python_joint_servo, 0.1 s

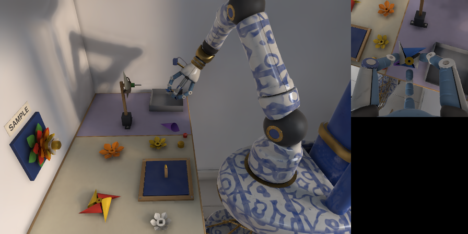R joints 56 31 -24 105 59 66 -4, 329 -397 144, 61 17 -77, -21 -91 -37, 44, tips 0 -32 146, 27 16 146, -23 13 145. Torso joints 480. Base. Camera 413 467 660, -8 -80 -59, -100 10 0
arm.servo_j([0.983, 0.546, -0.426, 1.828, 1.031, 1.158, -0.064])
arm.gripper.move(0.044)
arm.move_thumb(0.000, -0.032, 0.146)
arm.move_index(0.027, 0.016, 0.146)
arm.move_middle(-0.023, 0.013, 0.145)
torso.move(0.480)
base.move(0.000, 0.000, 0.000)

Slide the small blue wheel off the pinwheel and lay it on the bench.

arm.servo_j([0.923, 0.555, -0.460, 1.795, 0.907, 1.108, -0.041])
arm.gripper.move(0.029)
arm.move_thumb(0.000, -0.028, 0.145)
arm.move_index(0.024, 0.012, 0.145)
